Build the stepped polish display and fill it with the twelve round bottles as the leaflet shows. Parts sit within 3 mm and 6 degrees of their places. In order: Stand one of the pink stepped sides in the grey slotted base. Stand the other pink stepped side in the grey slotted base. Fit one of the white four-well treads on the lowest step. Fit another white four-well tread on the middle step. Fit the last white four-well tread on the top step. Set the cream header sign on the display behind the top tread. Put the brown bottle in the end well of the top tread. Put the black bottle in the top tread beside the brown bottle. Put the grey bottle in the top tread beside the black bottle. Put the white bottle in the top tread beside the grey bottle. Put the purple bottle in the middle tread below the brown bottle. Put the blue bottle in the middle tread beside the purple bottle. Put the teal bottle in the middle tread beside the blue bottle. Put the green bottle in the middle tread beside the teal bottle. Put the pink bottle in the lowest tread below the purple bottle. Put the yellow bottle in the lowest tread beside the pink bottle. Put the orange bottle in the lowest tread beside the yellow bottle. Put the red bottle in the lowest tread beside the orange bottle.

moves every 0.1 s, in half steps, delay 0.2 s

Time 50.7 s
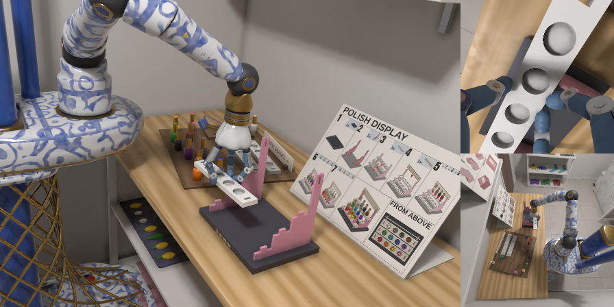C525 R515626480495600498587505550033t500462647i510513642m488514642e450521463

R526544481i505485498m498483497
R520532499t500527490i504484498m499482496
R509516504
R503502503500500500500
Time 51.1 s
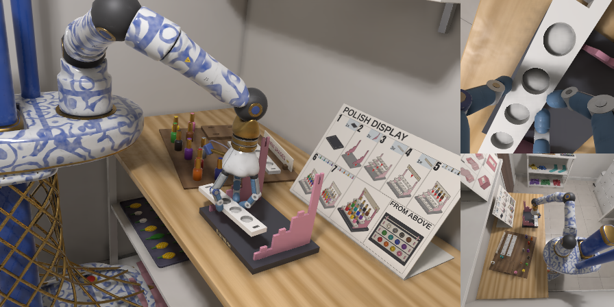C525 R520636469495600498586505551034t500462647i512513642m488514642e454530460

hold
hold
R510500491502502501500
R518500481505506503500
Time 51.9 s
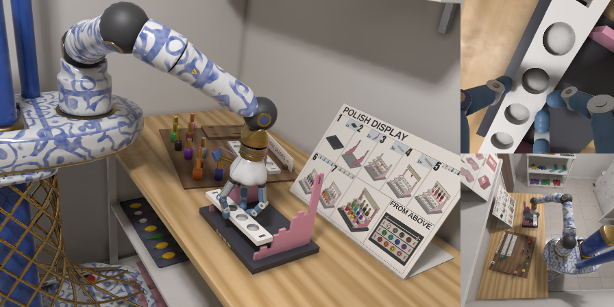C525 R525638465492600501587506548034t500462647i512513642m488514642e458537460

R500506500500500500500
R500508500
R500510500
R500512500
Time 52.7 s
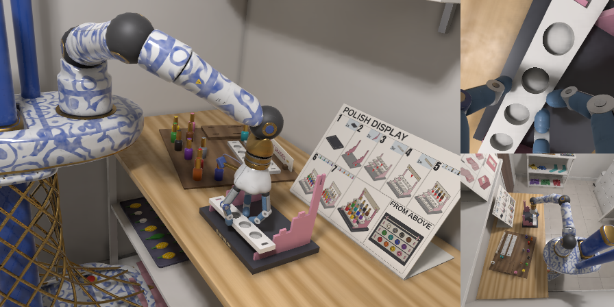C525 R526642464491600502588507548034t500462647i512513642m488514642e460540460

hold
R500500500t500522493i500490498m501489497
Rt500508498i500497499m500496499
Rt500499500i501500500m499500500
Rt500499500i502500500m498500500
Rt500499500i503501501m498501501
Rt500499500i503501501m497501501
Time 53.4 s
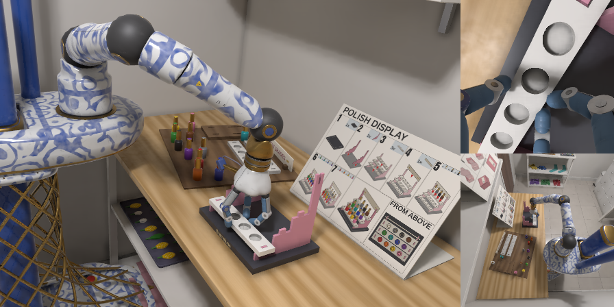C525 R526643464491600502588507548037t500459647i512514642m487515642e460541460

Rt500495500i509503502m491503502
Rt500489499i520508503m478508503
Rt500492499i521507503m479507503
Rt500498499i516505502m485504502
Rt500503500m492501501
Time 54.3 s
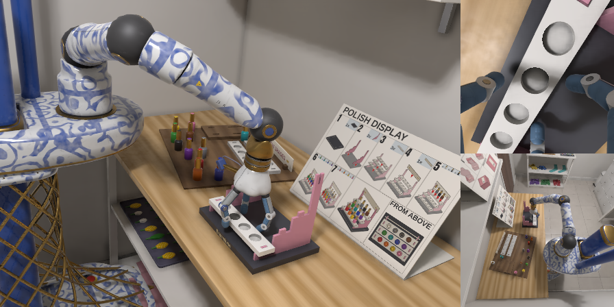C525 R526643464491600502588507548074t500452647i537522646m462522646e460541460

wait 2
R500476500
R497454505
R487442522500502500500
R475442539
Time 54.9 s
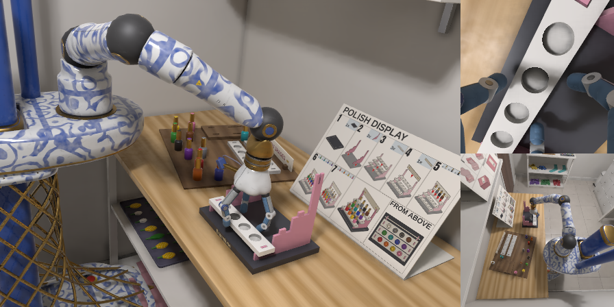C525 R526639464491600501588507547074t500455647i539522647m462522646e459537460

R465446558500504498500
R459450574
R460458586502504500500
R465468593502504500500
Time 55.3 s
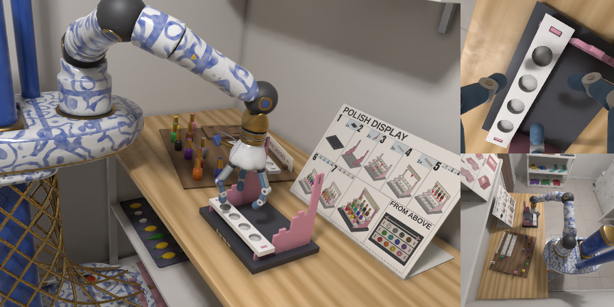C525 R520627474493600501589506545074t500455647i539522647m462522646e453525462

R470476596502506500500
R473482599500506500500
R482494603500504498500
R493504605501504498500
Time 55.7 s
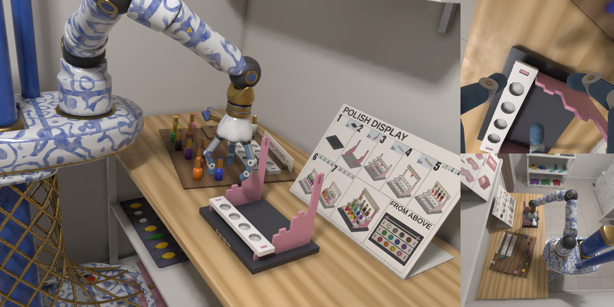C525 R514621492494600501590505543074t500455647i539522647m462522646e451517467

R507512601501506498500
R518516599
R525518599502504500500
R528518598501506498500
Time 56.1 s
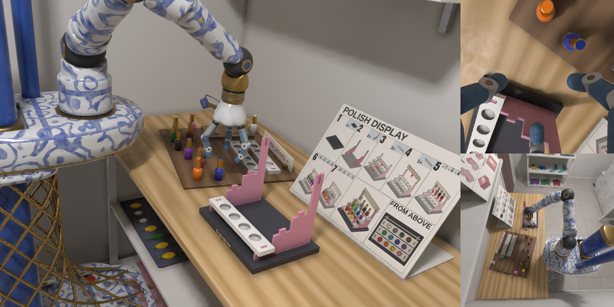C525 R512621514496600501592503539074t500455647i539522647m462522646e459513476

R530518598
R532518597499504496500
R534518597499504496500
R534518595500504498500
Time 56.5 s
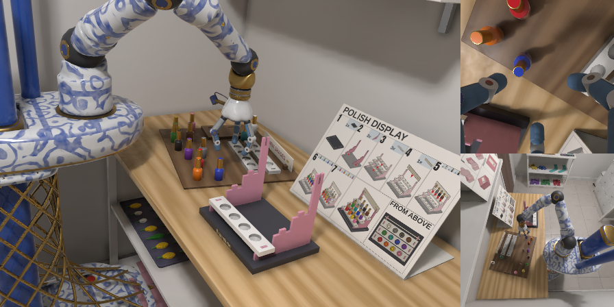C525 R518626535497600501593502536074t500455647i539522647m462522646e473517487

R532520595501504498500
R532522595
R527526584501502498500
R523530566
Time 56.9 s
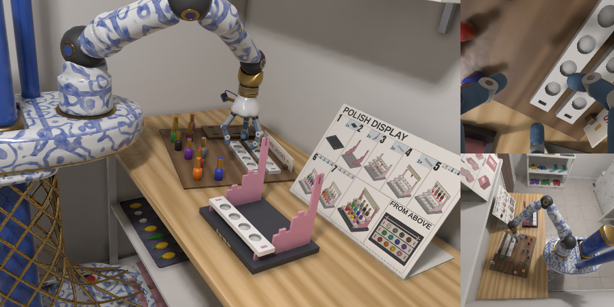C525 R527631559499600500594501533074t500455647i539522647m462522646e487526506

R514538540
R506540517500500498500
R501524506
R500508500
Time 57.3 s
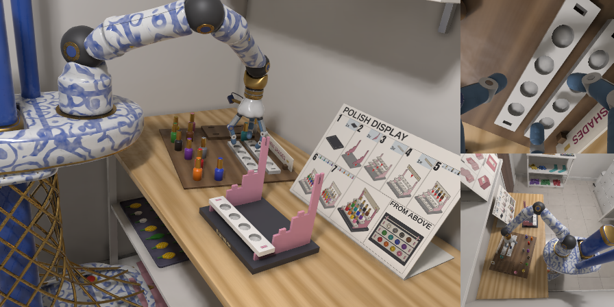C525 R531637571499600500595501532074t500455647i539522647m462522646e491532513

hold
hold
R501516498t500502500i498499500m501499500
R501534498t500504499i495497499m505497499
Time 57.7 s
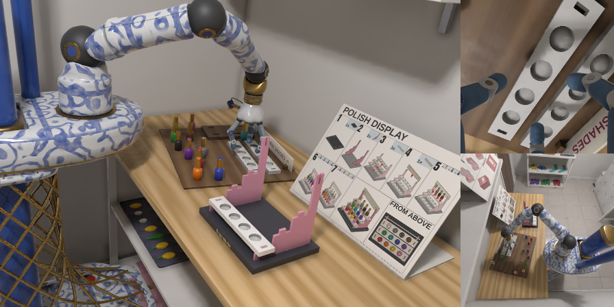C525 R531640571500600500595500532074t500455647i539522647m462522646e492534514

R502534500t500502500i498499500m501500500
R500524500e504508509
R498516500i501501500
R498510500
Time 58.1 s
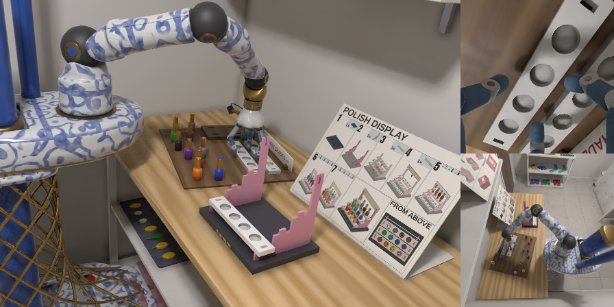C525 R531646571500600500595501532068t500457646i536521646m464521646e494537516

R500510498
R500508498
R500504500
hold
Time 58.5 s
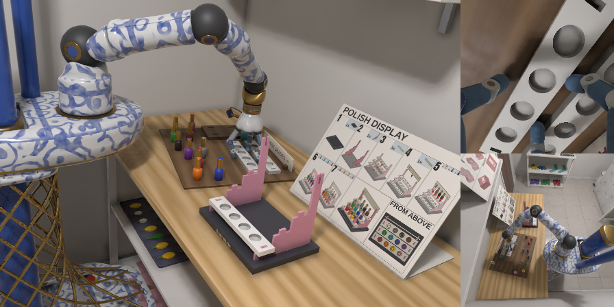C525 R531649571500600500595500532070t500457646i537522646m463522646e494538516

hold
Rt500505500i496497500m504497500
Rt500511500i491494500m509494500
Rt500512500i490494500m510494500
Rt500504500i497498500m504498500
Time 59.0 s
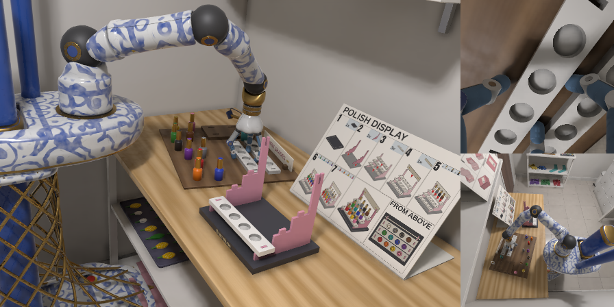C525 R531649571500600500595500532065t500460647i535521647m465521646e494539516

Rt500511496i487492495m513492495
Rt500523490i473483486m527483486
Rt500532485i465477478m534478479
Rt500532485i475478484m525479484
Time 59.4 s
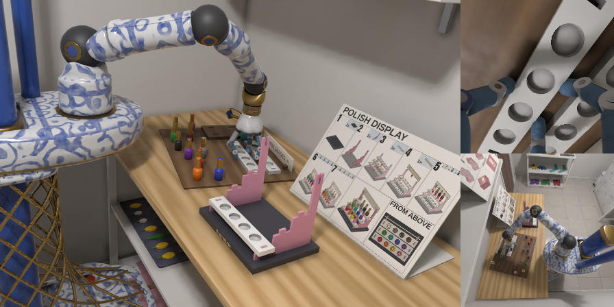C525 R531649571500600500595500532050t500465647i526518645m474518645e494539516

R500488498t500538482i484477488m517477488
R499466494t500535484i493476492m507477492
R498442482500498500500t500533485i496477493m504477493
R495424462t500532486i499477494m501477494
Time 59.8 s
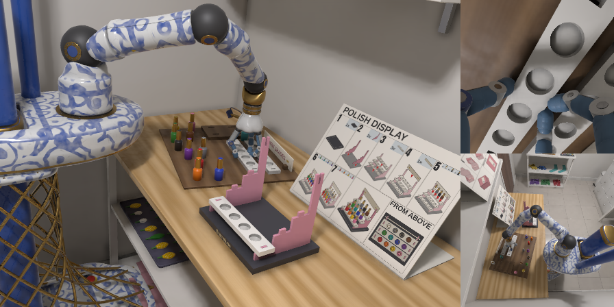C525 R531646571500600500595500532032t500465646i509516640m491516641e493536515

R495416448500496502500t500530488i503478496m497478496
R493414440500496502500t500529489i506478498m494478498
R493416438499494502500t500529489i508479498m492479498
R494416435499494502500t500528490i492487493m509487493
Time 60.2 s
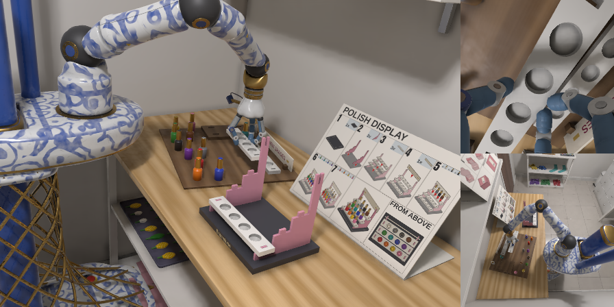C525 R530631562500600500594500534032t500464646i510515641m490515641e489528508

R494416434499496502500t500528490m509488493
R493418432499496502500t500527491i493488494m508488494
R495422431499494502500t500525491i495487495m505487495
R498424426499494502500t500524492i496487496m504488496
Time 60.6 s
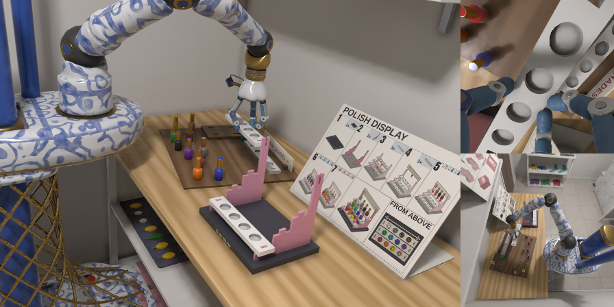C525 R529613548499600500593501538033t500464647i509516641m490516641e478517497

R499434420499494502500t500523492i497488496m503488496
R501448411500494502500i498488497
R501464403500494502500t500522493i498489497m502489497
R499478397499494502500i499489497
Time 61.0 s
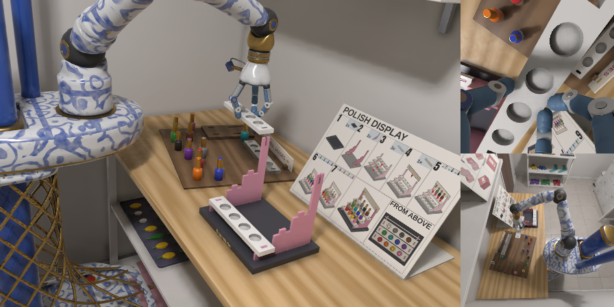C525 R528598531498600499591502542033t500464647i509516641m490516641e467509489

R497492398
R497504398498496500500
R495518398498494500500
R494534402499494502500
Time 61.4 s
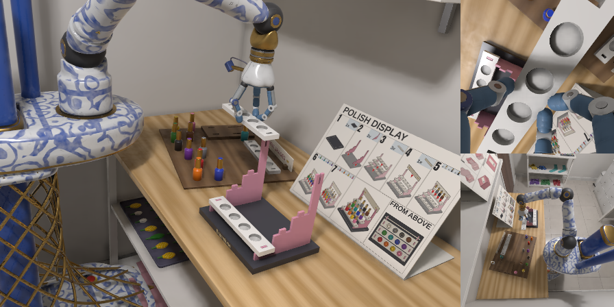C525 R527594506497600499589503546033t500464647i510516641m490516641e457509477

R496550410499494502500
R502560415
R507566420498496500500
R514568424
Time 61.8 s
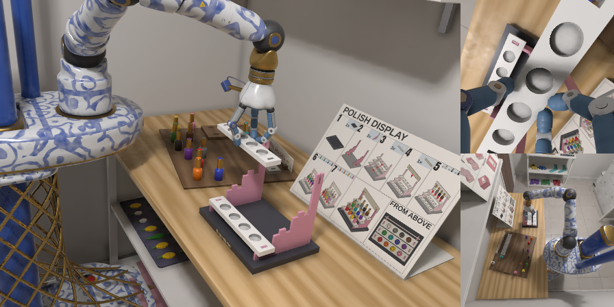C525 R526603488495600499587505549033t500464647i510516641m490516641e454514470

R522572433498496499500
R527574442
R530566462
R527556485
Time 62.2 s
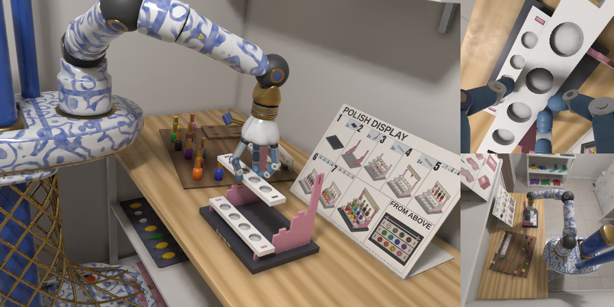C525 R530621471495600498585505552033t500464647i510516641m490516641e457529463

R521538501
hold
R502500501
hold
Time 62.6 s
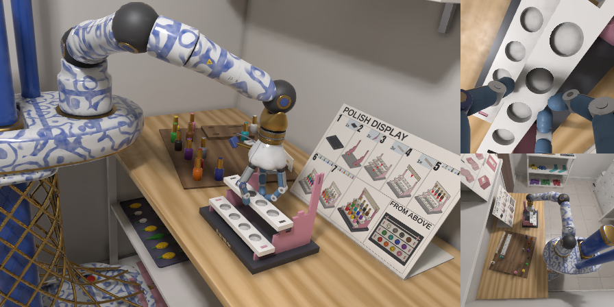C525 R534629469495600498585505552033t500464647i510516641m490516641e462535463

hold
R505502503499502502500
R507504504
R507506502
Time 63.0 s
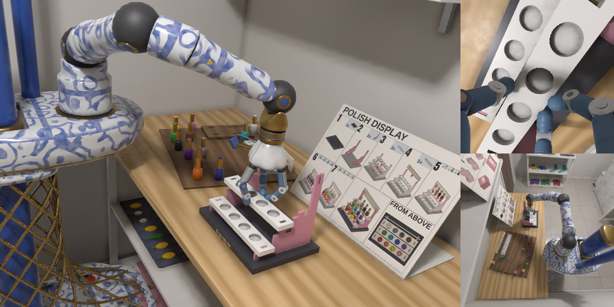C525 R534629469495600497586505551033t500464647i510516641m490516641e462535463

R502506500
R500506500
R500508502
R500508502
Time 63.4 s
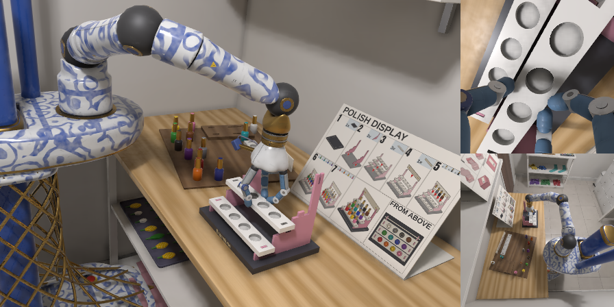C525 R535631469494600497586506551033t500464647i510516641m490516641e464536464

R500510500
R500512500500500502500
R500512500
hold
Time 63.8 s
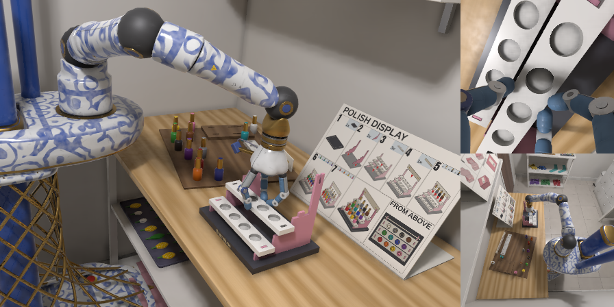C525 R535633469494600497586507551033t500464647i510516641m490516641e464538464

hold
Rt500521493i498491497m503491497
Rt500514496i504495500m496495500
Rt500501499i516502504m484502504
Rt500492500i526507506m474507505
Rt500491500i526508505m474508505
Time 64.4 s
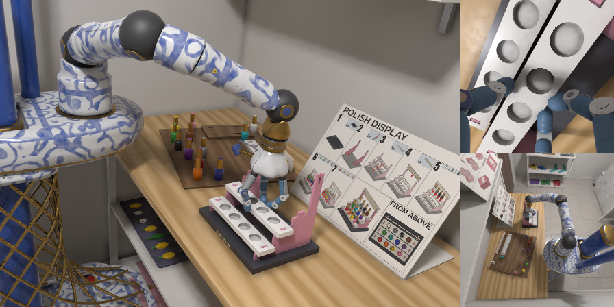C525 R535634469493600497586507551034t500464647i510516641m489516641e465539464

Rt500492500i520505502m480505502
R500500500t500497500i508501500m492501500
Ri502499500m498499500
Ri499499500m501499500
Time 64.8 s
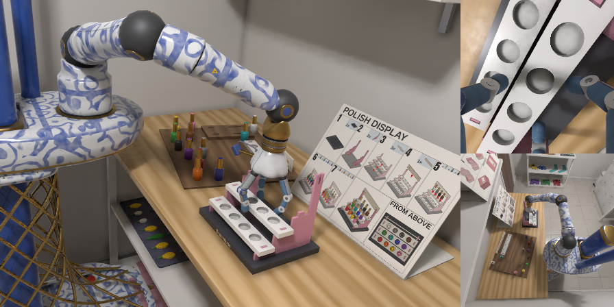C525 R535634469493600497586507551073t500455647i538524647m462524647e465539464

R500500500
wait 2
R500476500
R503450503
R515434517500502500500
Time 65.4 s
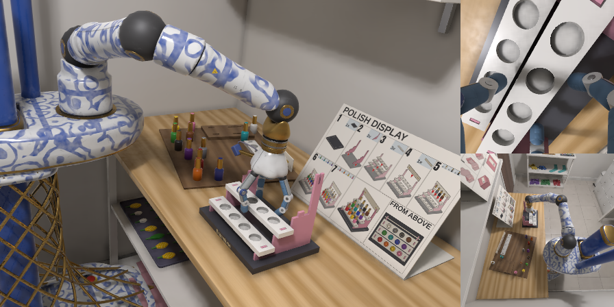C525 R535634469493600497586507551075t500455647i540523647m460523647e465539464

R528426530500504498500
R538422544
R538422554502504500500
R532426564502504500500
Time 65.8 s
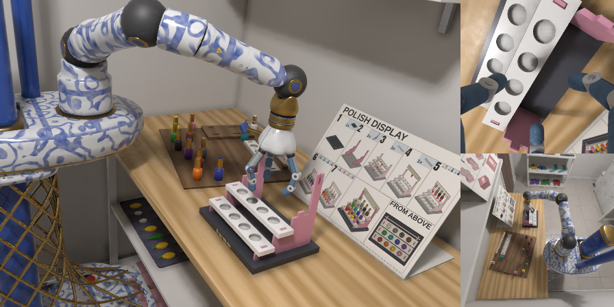C525 R540619474495600497587506549075t500455647i540523647m460523647e465533467

R522432573500504500500
R512436582500504498500
R507444587501506498500
R502458590502506500500e510468541
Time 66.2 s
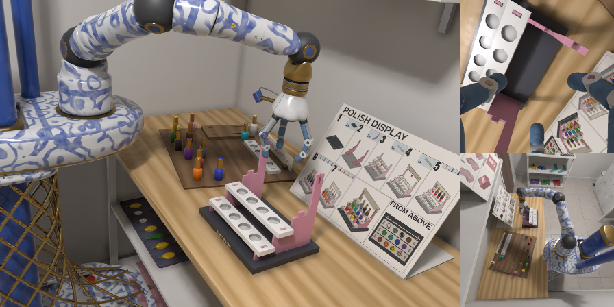C525 R546603488495600497588506547075t500455647i540523647m460523647e470527475

R498476593502506500500
R499500595502506500500
R497524596502506500500
R497540596501506498500
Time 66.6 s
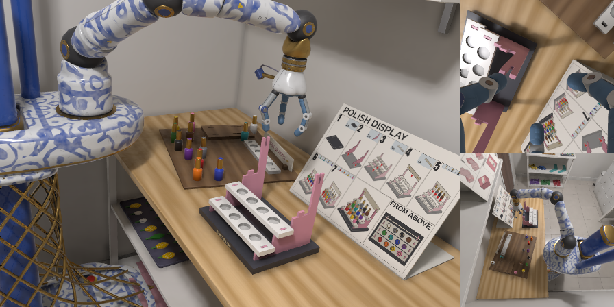C525 R547596511496600498591504542075t500455647i540523647m460523647e473519485

R496546594501504498500
R498550591501504498500
R498552591501506498500
R498552591501506498500
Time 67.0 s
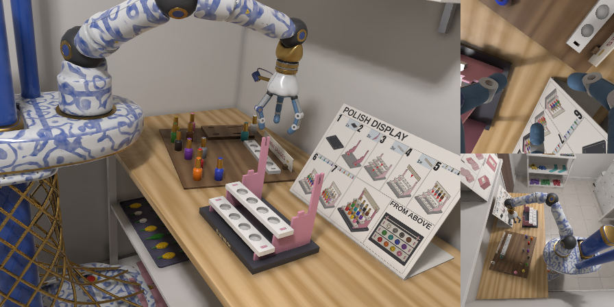C525 R546604529498600499592503539075t500455647i540523647m460523647e478521491

R498552591502504500500
R498552591502504500500
R499554589501504498500
R499554589501504498500
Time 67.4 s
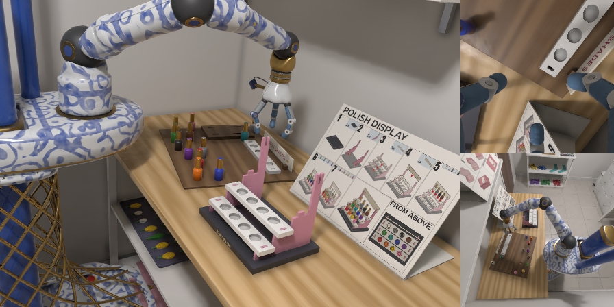C525 R546616549498600499594502535075t500455647i540523647m460523647e485526501

R499556587501504498500
R499558579
R500558568
R500556543
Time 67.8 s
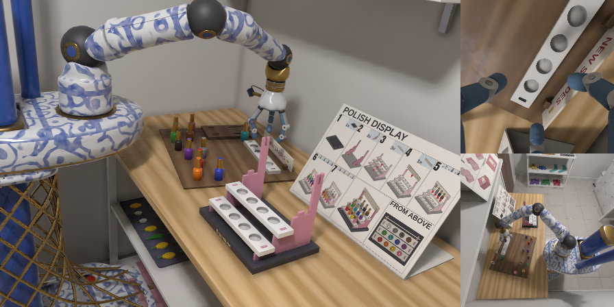C525 R546630570499600500595501533075t500455647i540523647m460523647e494536516

R499550521
R499528504
R500508500
hold
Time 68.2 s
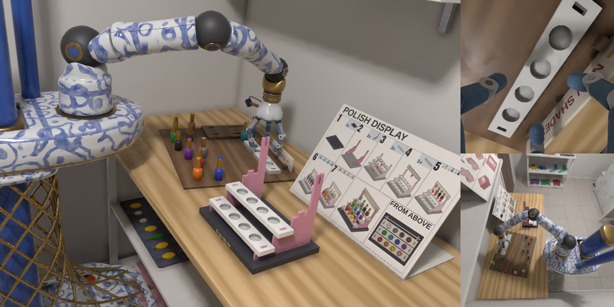C525 R546640576499600500595501533075t500455647i540523647m461523647e496543522

hold
R500520500t500502500i497499500m503499500
R500540498500502500500t500508499i490494498m510494498
R500544498t500503499i496498499m504498499
R500534498t500499500i501501500m499501500
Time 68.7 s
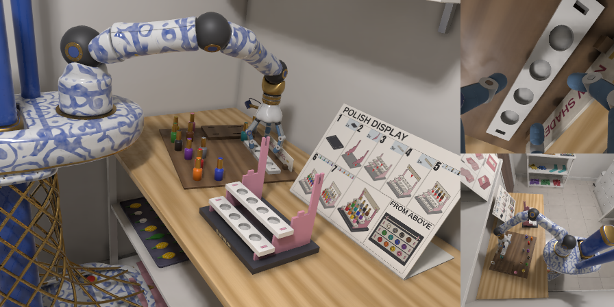C525 R546643576500600500595500533072t500456647i538522647m462522647e497546522

R500518500
hold
R500500500
hold
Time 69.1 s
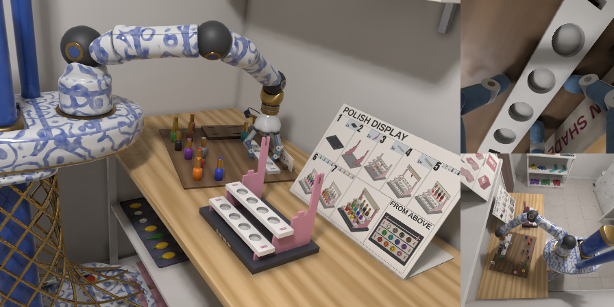C525 R546649576500600500595500532069t500457646i536521646m464521646e497549523

Rt500503500i498498500m502499500
Rt500508500i493496500m507496500
Rt500512500i490494500m510494500
Rt500511500i490494500m510494500
Rt500507498i491494497m509494497
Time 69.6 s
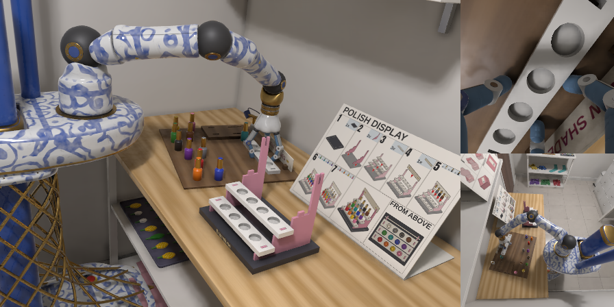C525 R546649576500600500595500532060t500462647i533519646m467519646e497549523

Rt500519492i478485489m523486489
Rt500531485i467478479m533478479
Rt500532485m528479482
R500494498t500536484i476479483m523479484
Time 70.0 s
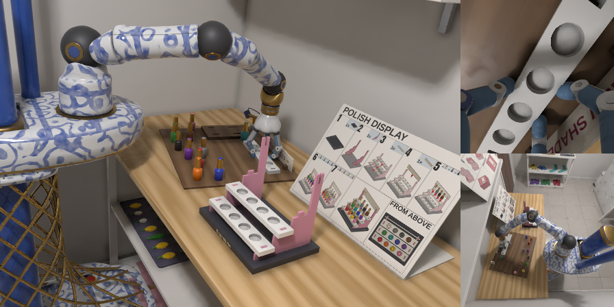C525 R546650576500600500595500532039t500465646i517516642m483517642e497549523

R497476495t500535485i486479489m514479489
R494456485500498500500t500533485i485480488m515481488
R495438462500496500500t500532487i487481489m514481489
R495428437500496502500t500530488i489482490m512482490
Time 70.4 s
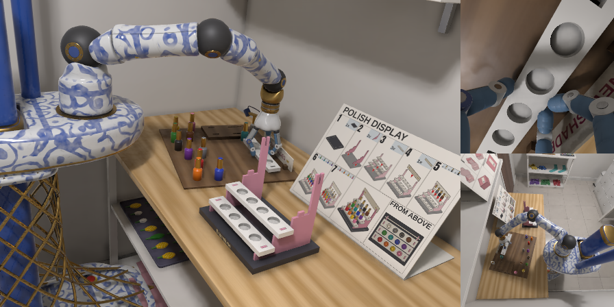C525 R545645575500600500595500532032t500465646i509516640m491516640e496545521

R495426423500496502500t500528490i490483492m510483492
R498430416499496502500t500527490i492484493m508484493
R499432414499494502500t500526491i493485494m507485494
R501432413499494502500t500525491i494486494m506486494
